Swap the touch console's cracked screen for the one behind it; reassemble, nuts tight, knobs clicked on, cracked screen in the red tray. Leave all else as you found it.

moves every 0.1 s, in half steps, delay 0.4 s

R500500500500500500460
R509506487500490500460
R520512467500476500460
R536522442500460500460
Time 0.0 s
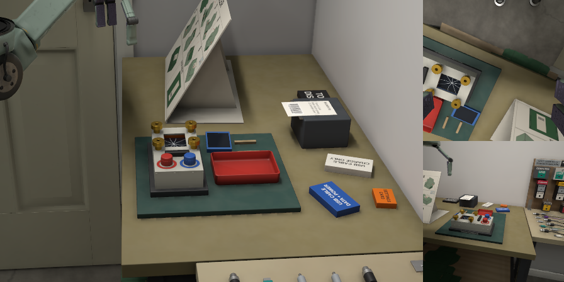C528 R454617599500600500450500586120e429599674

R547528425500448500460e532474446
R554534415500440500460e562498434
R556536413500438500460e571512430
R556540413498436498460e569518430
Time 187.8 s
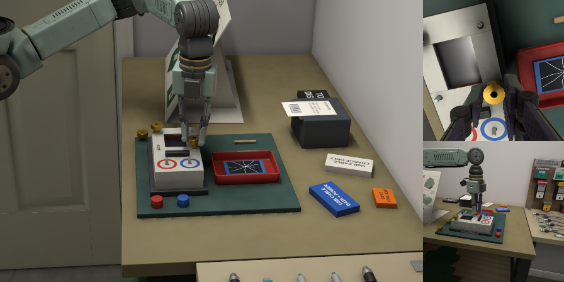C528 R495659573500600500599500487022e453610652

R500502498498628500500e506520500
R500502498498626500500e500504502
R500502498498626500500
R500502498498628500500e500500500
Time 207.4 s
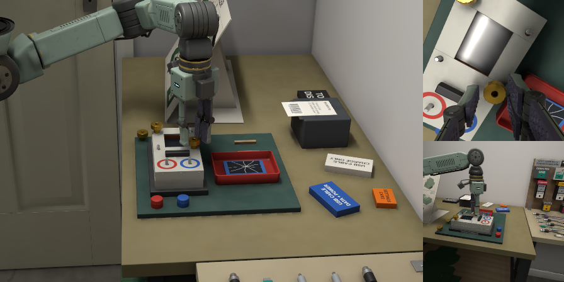C528 R495659573500600500579500561033e458621652

R483500547500382502500
R483500547500384502500
R485500549500384500500
R483498547502386500500e461486538
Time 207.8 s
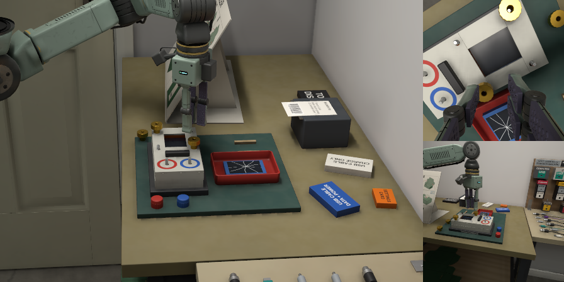C528 R493654579500600500519500598033e451613659

R483498547500386502500e466496536
R485500547500386502500e470506536
R485502549500384500500e466500536
R485502547502384500500e470506534
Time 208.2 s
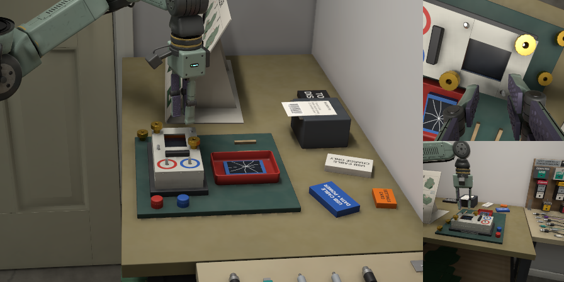C528 R490654588500600500449500586033e444608665

R485504545500382500500e464494530
R487510539500384500500e472504526
R490518529500386502500e475500520
R493526522500384502500e487514517
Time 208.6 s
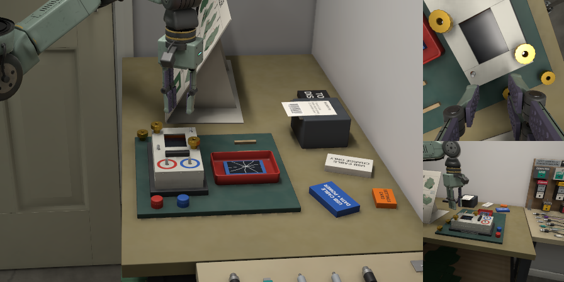C528 R486654597500600500403500523033e437608672

R495534516500382500500e491514513
R497540510502388500500e499524514
R498546504500388500500e497512508
R500544500500400500500e506524506
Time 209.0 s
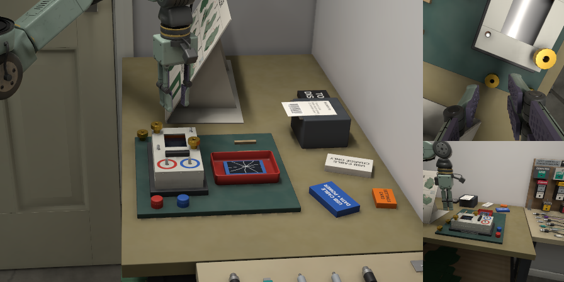C528 R484656605500600500417500444033e431608678

R500526500500438500500e508524505
R500510500500474500500e508518503
R500500500
hold
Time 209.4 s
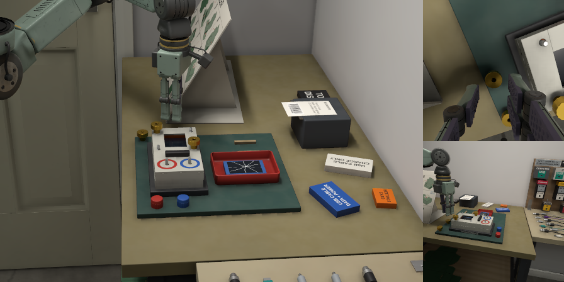C528 R483664608500600500484500401033e430611681

R500502500
R500514500
R500526500
R500530500
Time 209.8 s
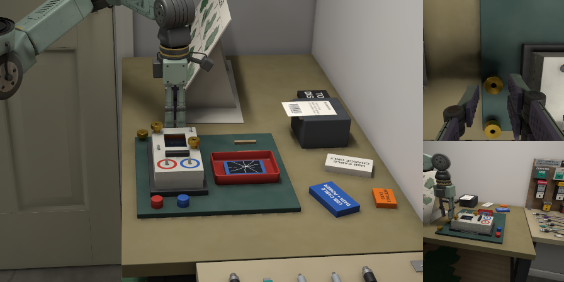C528 R483667608500600500511500401033e431615681

R500526500500500500468
R498516500
R500508500
hold
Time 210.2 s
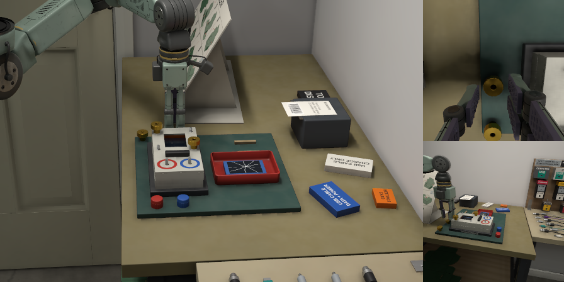C528 R483670608500600500511500401033e431616682

hold
hold
hold
hold
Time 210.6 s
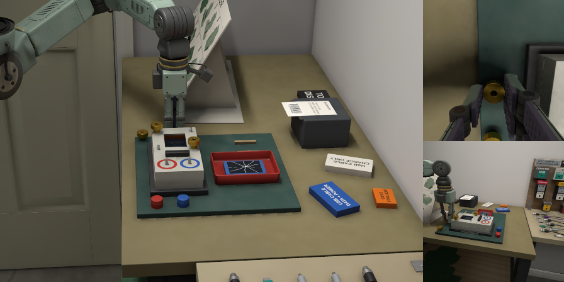C528 R483673608500600500511500401024e431617682

R500490500
R500478500
R500464500
R500454500500494500500
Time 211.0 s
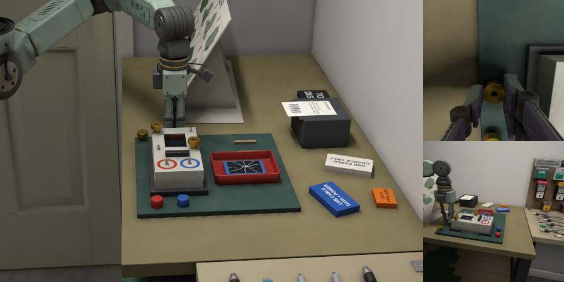C528 R483673608500600500511500401022e431617682

R500438500500460500500
R502424496500422500500e497464484
R509426485500400500500e506464476
R518444469500396502500e526478466
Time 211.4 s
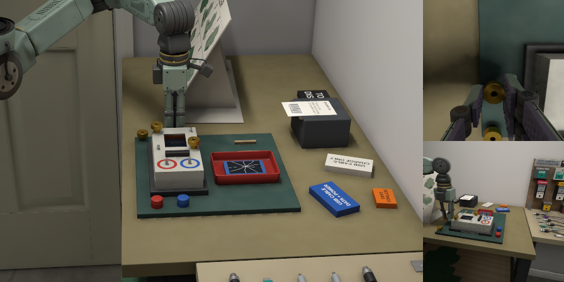C528 R483668608500600500511500401022e430614681

R531466448500394502500e547488453
R540490434500396500500e558498446
R540512436500398500500e551500449
R531524450500404498500e543510461
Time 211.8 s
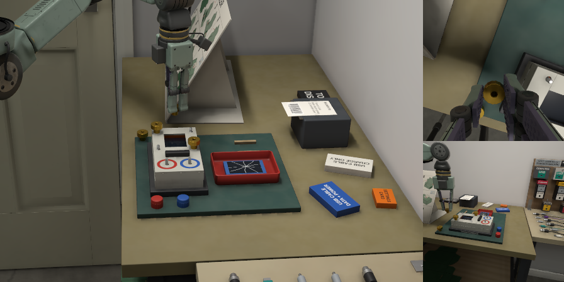C528 R483656607501600500553500415022e430608679

R518524473500438498500e525514482
R507518490
R500508500
hold
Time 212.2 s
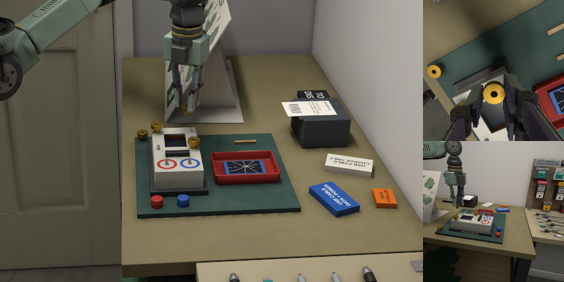C528 R491653594499600500598501481022e442607666

hold
hold
R500506500
R498514500
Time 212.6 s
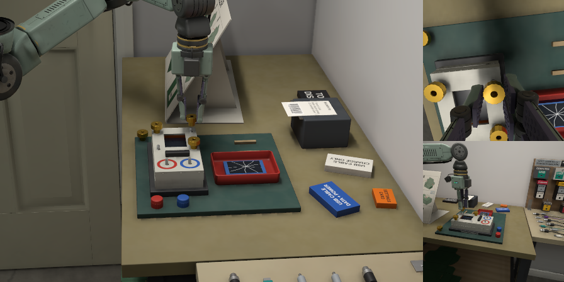C528 R493656592500600500600500500022e443608666

R498518500
R500516500
R500510500
hold
hold
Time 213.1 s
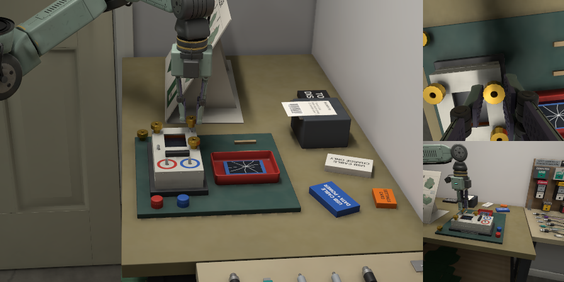C528 R493657592500600500600500500022e443609666

R500502498500550500500
R500502498500598500500
R500502498498626500500
R500502498498628500500e518548503
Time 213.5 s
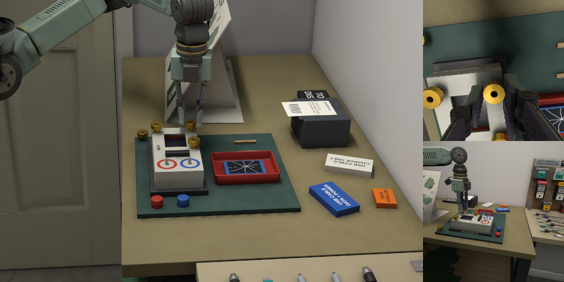C528 R493659592500600500600500500022e443610667

R500502498500626500500e512532501
R500502498500628500500e504512500
R500502498498630500500
R500502498498628500500e500498500
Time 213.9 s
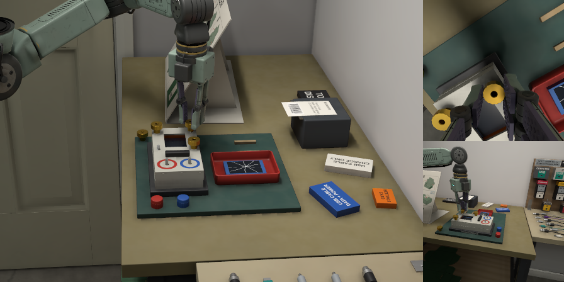C528 R493659592500600500585500448022e445614667

R500502498500628500500
R498502498500626500500e498494500
R498502498500626502500e500504502
R498502498500626502500e498496500
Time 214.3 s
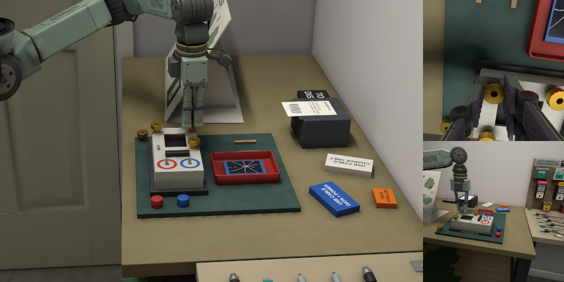C528 R493659592500600500502500400022e447619667

R498502498500628502500e500500500
R498502498500628502500e502504500
R498502498500628502500e500502502
R498502500500626502500
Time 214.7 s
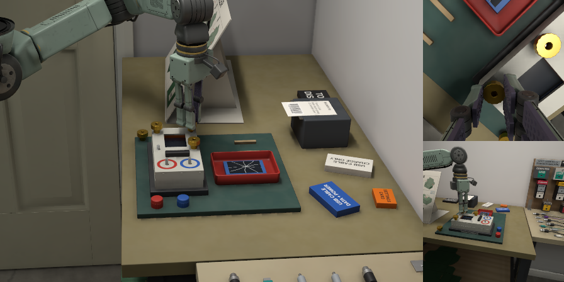C528 R493659592501600500431501427022e447618667

R498502500500626502500e498496500
R498502500500624502500
R498502500500626502500e498494500
R498502500500628502500e500500500
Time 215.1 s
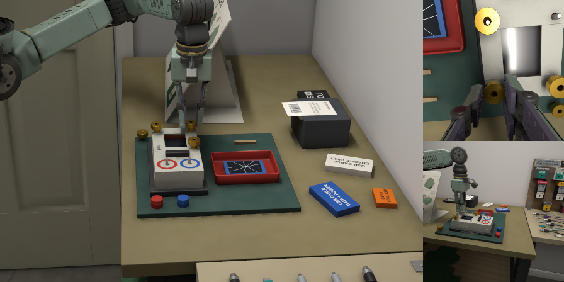C528 R493659592501600500400501509022e447618667

R498502500500626500500e500498500
R498502500500628500500e500500500
R498502500500626500500
R500502500500620500500
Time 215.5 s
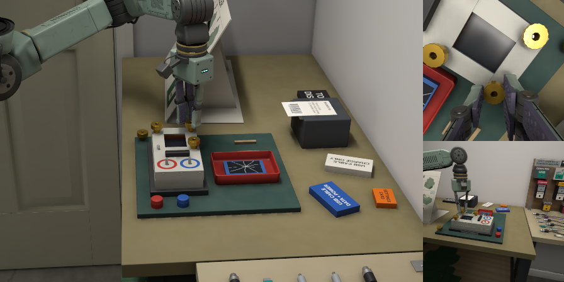C528 R493659592500600500454500589022e447618667

R500502500500578500500
hold
hold
R500502500500500500500
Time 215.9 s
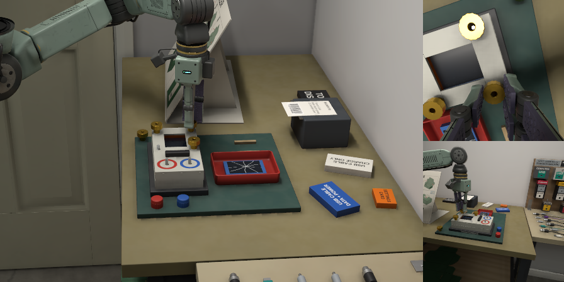C528 R493659592500600500530500596022e447619667

hold
R500502500500500500510
R500502500500498500509
R500502500500490500500
R500502500500448500500
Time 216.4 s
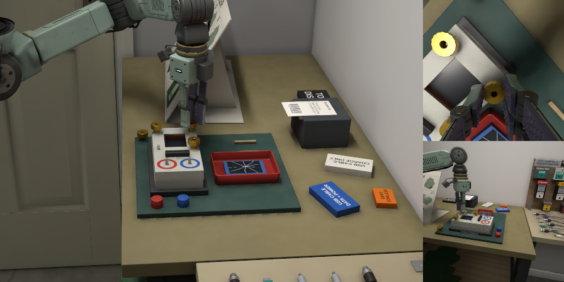C528 R493659592500600500560500580022e448622667

R500502500500402500500
R500502500500378500500
R500500500500374500500
R500500500500374500500e482454497
R500498500500374500500
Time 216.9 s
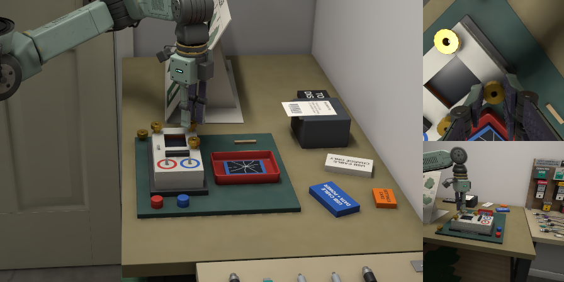C528 R493660592500600500541500591025e447620667

R500498500500374500500e490476497
R500500500500372500500e494490500
R500502500500374500500e500504502
R500500502500372500500e498498500
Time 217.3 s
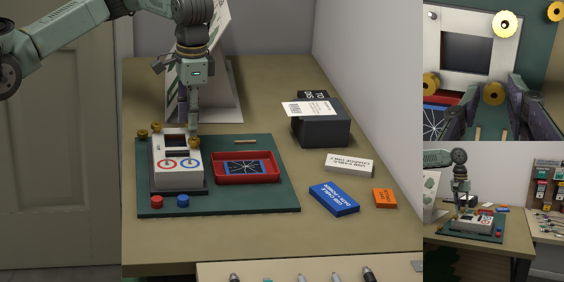C528 R493660592500600500455500589031e444611667

R500498500500374500500e504508502
R500500500500372500500
R500500500500374500500e502504500
R500500502500374500500e498498500
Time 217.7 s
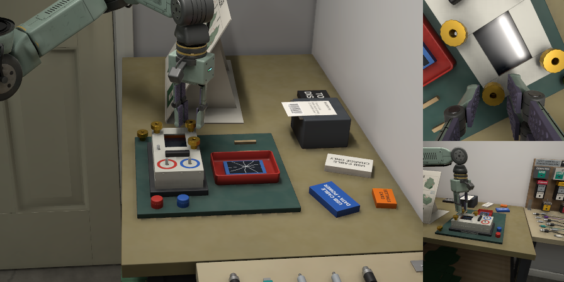C528 R492660592500600500402500521031e443610667

R500500500500374500500e502508502
R500500500500372500500e496492500
R500500498500374500500e502504500
R500500500500372500500e498494500
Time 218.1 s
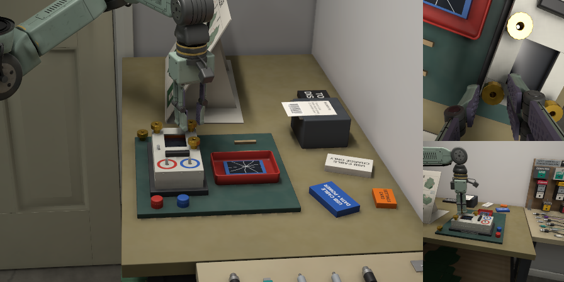C528 R492660592500600500416500446031e443610667

R500500500500374500500e502504500
R500500502500374500500e500500500
R500500500500374500500e504506498
R500500500500380500469
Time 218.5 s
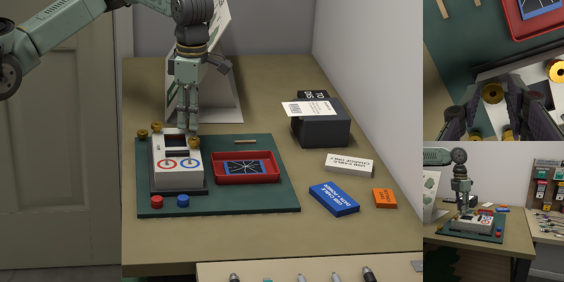C528 R493660592500600500490500401031e443610667

R500500498500422500500
R500500500500476500500
R500500500500546500500e510524503
R500500500500596500500
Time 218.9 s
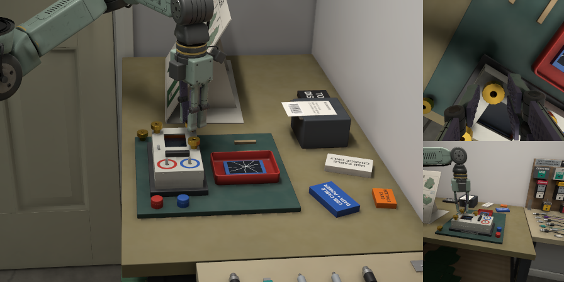C528 R493660592500600500578500437031e443609667

R500500500500620500500
R500500498500626500500
R500500498500630500500
R500500498500628500500e508518501
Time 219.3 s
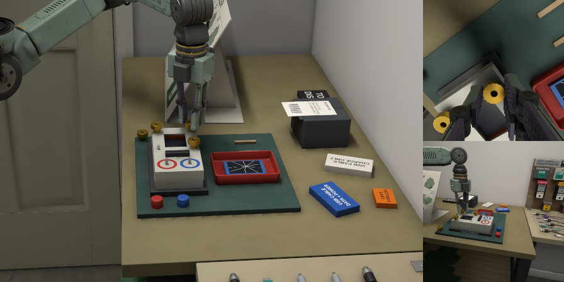C528 R492660592500600500584500446023e443610667

R500500498500628500500e506514500
R500500498500626502500e500500500
R500500498500626502500e500498498
R500500498498626500500e502502498
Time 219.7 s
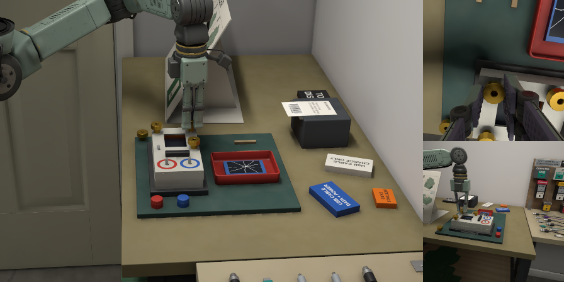C528 R492660592500600500514500401023e446617667

R498500498498626500500e500500500
R498500498498628500500
R498500498500628502500e498494500
R498500498500628502500
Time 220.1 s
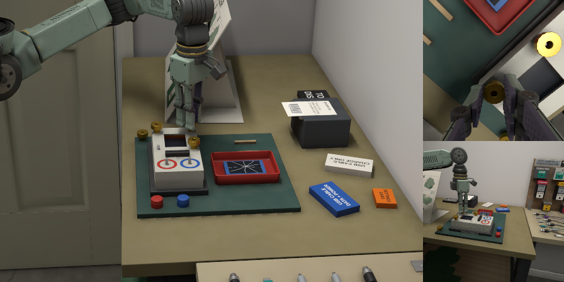C528 R493660592500600501430500428022e447618667

R498500498500626500500e498492500
R498500498500626500500e500500500
R496500498500626500500e500500500
R498500500500626502500e500500500
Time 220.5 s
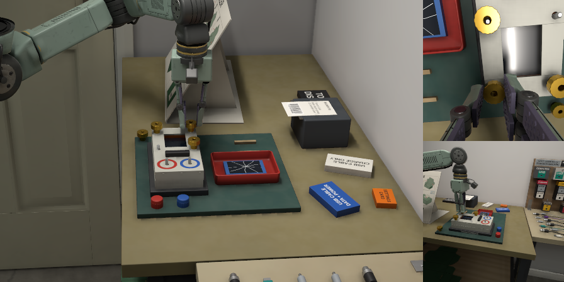C528 R493660592500600500400500509022e447619667

R498500500500626502500e502502498
R498500500500626502500e498496500
R498500500500626500500
R498500500500620500500
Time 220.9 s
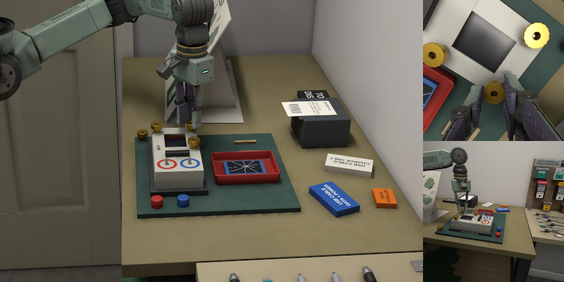C528 R493660592501600500444500583022e447619667

R498500500500576500500
R498500500500530500500
R500500500500506500500
hold
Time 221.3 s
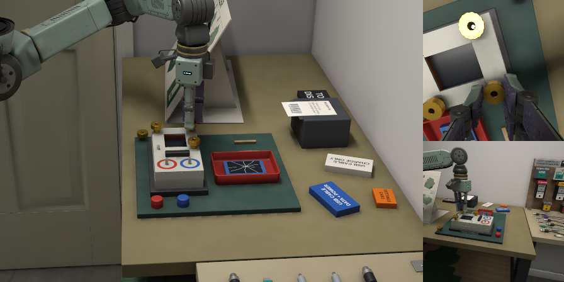C528 R493660592500600500540500592022e448621667

hold
R500500500500498500510
R500500500500490500509
R500500500500448500500e492478501
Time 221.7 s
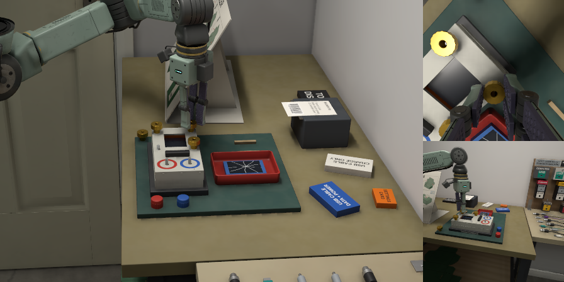C528 R493660592500600500560500580022e449622667

R500500500500404500500
R500500502500378500500
R500500500500374500500
R500500500500372500500
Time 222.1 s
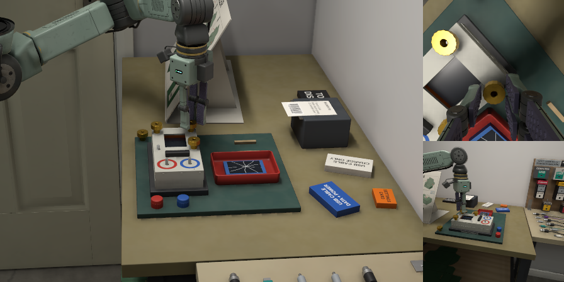C528 R493660592500600500556500583031e448622667

R498498500500374500500
R500500500500372500500e490480499
R500500500500374500500e494488500
R500500500500374500500e500504502
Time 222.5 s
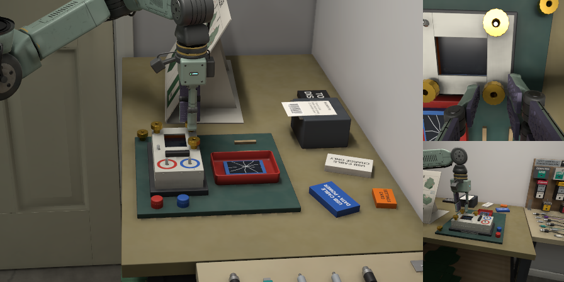C528 R493660592500600500466500594032e445613667

R500498500500374500500e500504502
R500500500500374500500e502508502
R500500500500376500500e498498502
R500500500500374500500e500502502
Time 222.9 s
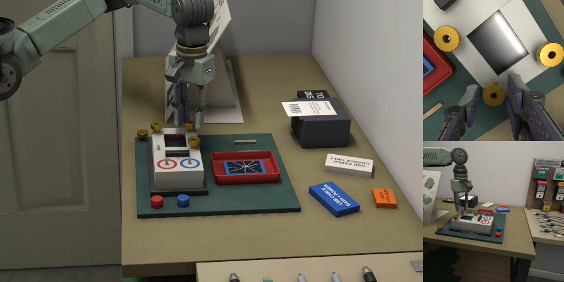C528 R493660592500600500405500531032e443609667

R500500500500372500500e498496500
R500502500500372500500e500502500
R500500500500372500500e498498500
R500500500500372500500e502502500
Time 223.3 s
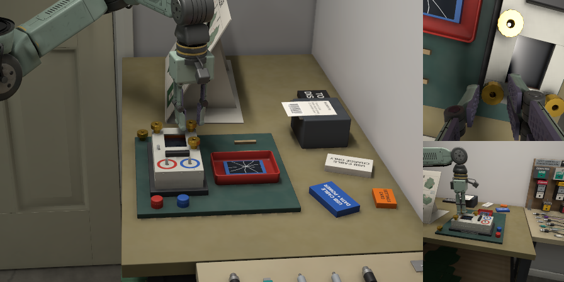C528 R493660592500600500410500456032e444610667

R500500500500374500500e500498500
R500500500500372500500e500500500
R500500500500374500500e502506500
R500500500500374500500e502502500
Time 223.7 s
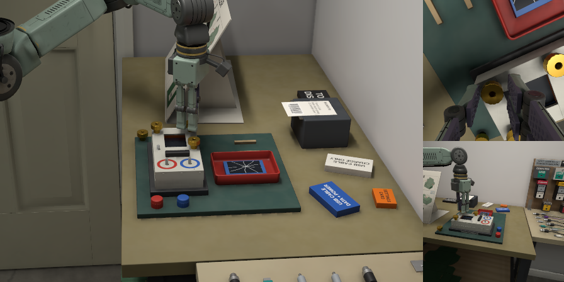C528 R493660592500600500478500402032e443610667

R500500500500384500469e500496498
R500500500500426500500
R500500500500480500500
R500500500500544500500e510522501
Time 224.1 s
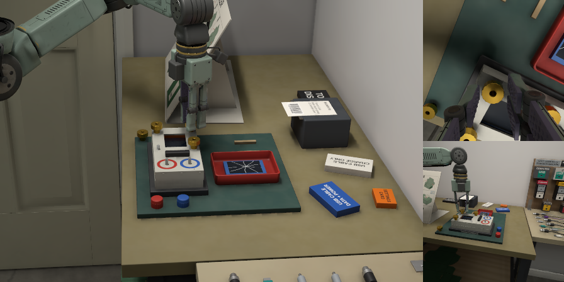C528 R493660591500600500571500430032e444610667

R502500500500596500500
R502500500500622500500
R502500498500626500500
R502500498500628500500e512528501
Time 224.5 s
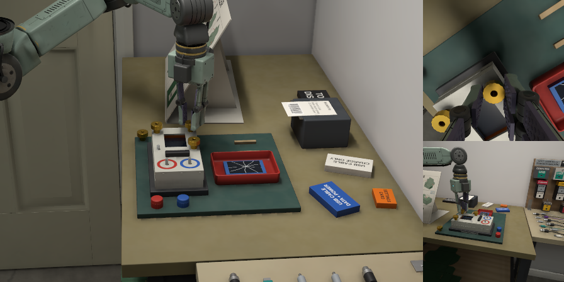C528 R492660592500600500588500453023e443610667

R502500498500628500500e506510498
R502500498498628500500
R502500498498628500500e498496500
R500500496498630500500
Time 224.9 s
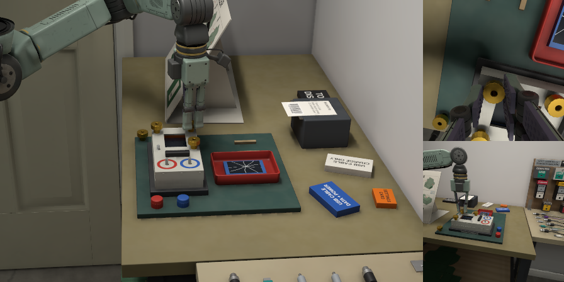C528 R492660592500600500524500403022e446617667

R500500496498628500500e498494500
R500500496498630500500
R498500496498626500500e498496500
R498500496498630500500e500498498
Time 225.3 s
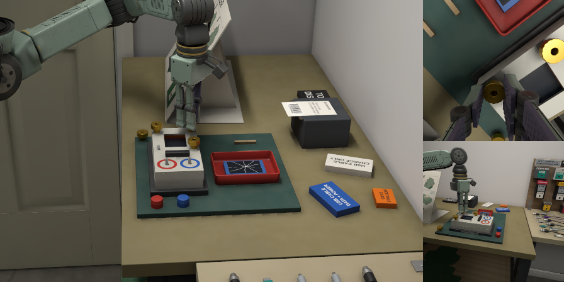C528 R493660592500600500441500420022e447619667

R498500496500628500500e500500500
R498500496500630500500e500498500
R498500496500632502500
R498500498500630502500e498496500
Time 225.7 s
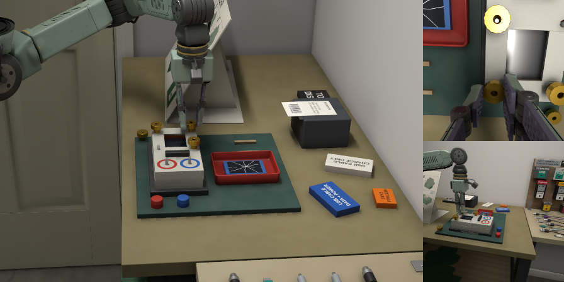C528 R493660592500600500400500496022e447619667

R496500498498630502500
R496500498500630500500e496494502
R498500498500628500500e500498500
R498500500500626502500
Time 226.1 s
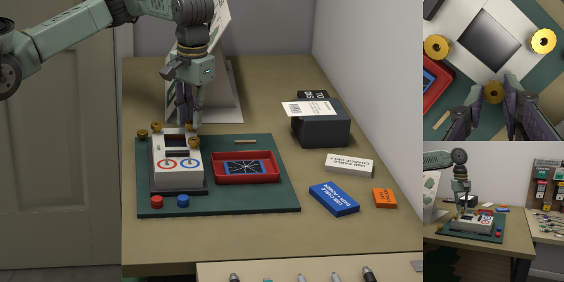C528 R493660592500600501434500575022e447619667

R498500500500620502500e506516500
R498500500500578500500
R498500500500532500500
hold
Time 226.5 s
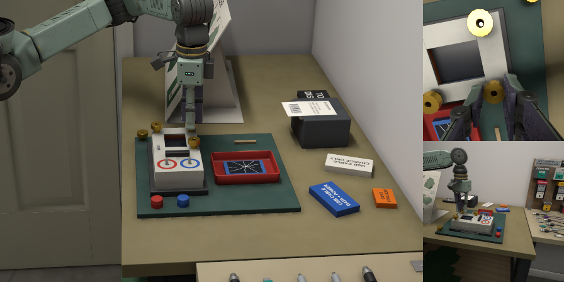C528 R493660592501600500519500598022e447619667

hold
R498500500500498500510
R498500500500490500509
R500500500500448500500
